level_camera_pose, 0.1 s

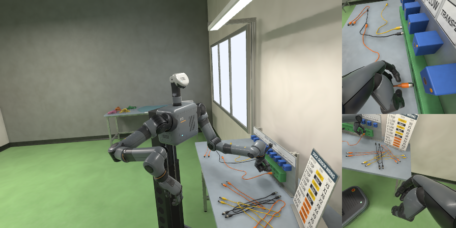R -48 606 916, -19 91 37, 91 31 -28, 24, tips 17 26 124, 25 67 125, 6 67 125, -14 67 121. L 607 765 1352, 46 82 -33, 24 -48 -85, 7, tips 16 -30 107, 26 -65 110, 6 -43 71, -13 -41 62. Base. Camera 849, -2 22 98, 100 9 0
R488651479481591537591531472024t500500500i500500500m500500500r500500500 L652691588546582467524452415007t500500500i500500500m500500500r500500500 B500500500

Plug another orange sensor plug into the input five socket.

L652691588546582467524452415008t501501500i500501500m500499504r500501504
